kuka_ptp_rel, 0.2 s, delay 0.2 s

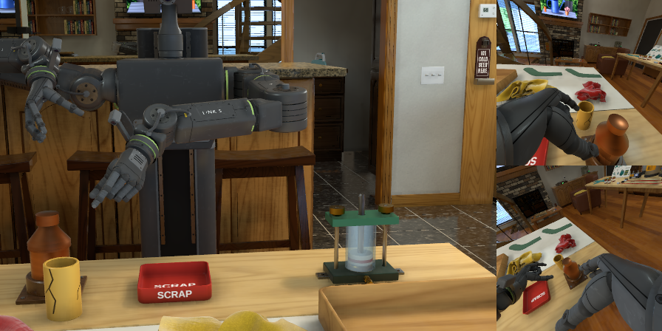R joints -8 103 26 142 77 -57 132, 432 -213 290, 34 70 -62, 72 -62 -31, 81, tips 13 -10 103, 18 89 104, 3 90 105, -11 90 102, -24 88 86. L joints 85 15 -92 88 38 -50 121, 612 -121 172, 16 -70 -70, -98 -21 -1, 42, tips 12 -2 105, 13 -77 105, 5 -36 62, -8 -33 55, -18 -33 50. Torso joints 592. Base. Camera 1762 72 447, -98 7 -19, 8 100 -1

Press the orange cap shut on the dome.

R: PTP_REL {A1 0.06, A2 -0.07, A3 -0.01, A4 -0.08, A5 0.11, A6 -0.03, A7 -0.15}
L: PTP_REL {A1 -0.28, A2 2.96, A3 -0.62, A4 2.82, A5 -1.22, A6 -0.26, A7 1.06}
L: GRIP(42.4)
